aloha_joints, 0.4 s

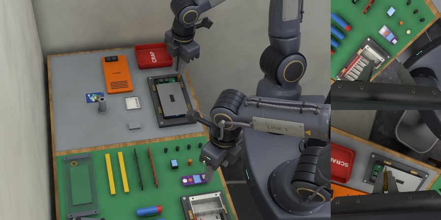R joints -16 7 -9 112 -21 65 162, 374 -222 89, 0 0 -100, -58 82 0, 7. L joints -27 -2 -6 119 -20 72 -14, 311 178 121, 0 0 -100, -68 -73 0, 54. Torso joints 397. Base. Camera 512 827 1069, -7 -67 -74, -100 5 4
[-0.475, -0.029, -0.105, 2.069, -0.346, 1.253, -0.243, 0.49, -0.286, 0.130, -0.157, 1.955, -0.364, 1.128, 2.826, 0.07, 0.397, 0.000, 0.000, 0.000]

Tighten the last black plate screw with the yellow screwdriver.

[-0.475, -0.029, -0.105, 2.068, -0.346, 1.254, -0.243, 0.49, -0.287, 0.123, -0.153, 1.946, -0.361, 1.145, 2.789, 0.04, 0.397, 0.000, 0.000, 0.000]
